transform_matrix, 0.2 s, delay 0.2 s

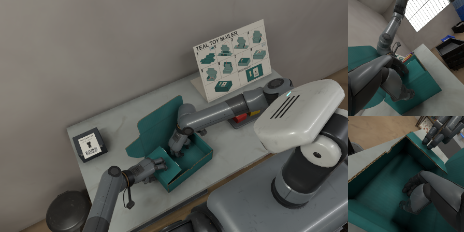R 517 -24 23, 6 -30 -95, -15 94 -31, 22, tips 16 27 123, 25 65 124, 6 66 124, -13 40 67. L 444 137 92, 9 -47 -88, -14 87 -48, 49, tips 16 -15 123, 26 -79 125, 6 -81 125, -13 -40 67. Base. Camera -31 251 1074, 56 -25 -79, -48 -87 -7
right matrix: -0.986 -0.153 0.060 0.517 -0.164 0.940 -0.300 -0.024 -0.011 -0.305 -0.952 0.023; gripper: 0.022; thumb: 0.016 0.027 0.123; index: 0.025 0.065 0.124; middle: 0.006 0.066 0.124; ring: -0.013 0.040 0.067
left matrix: -0.985 -0.143 0.094 0.444 -0.170 0.865 -0.471 0.137 -0.014 -0.480 -0.877 0.092; gripper: 0.049; thumb: 0.016 -0.015 0.123; index: 0.026 -0.079 0.125; middle: 0.006 -0.081 0.125; ring: -0.013 -0.040 0.067
base: 0.000 0.000 0.000

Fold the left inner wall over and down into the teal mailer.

right matrix: -0.987 -0.152 0.054 0.514 -0.162 0.936 -0.311 -0.026 -0.004 -0.316 -0.949 0.009; gripper: 0.039; index: 0.028 0.096 0.125; middle: 0.006 0.067 0.125; ring: -0.013 0.039 0.067
left matrix: -0.985 -0.145 0.090 0.447 -0.170 0.868 -0.466 0.133 -0.010 -0.475 -0.880 0.085; index: 0.027 -0.079 0.125; ring: -0.013 -0.040 0.066
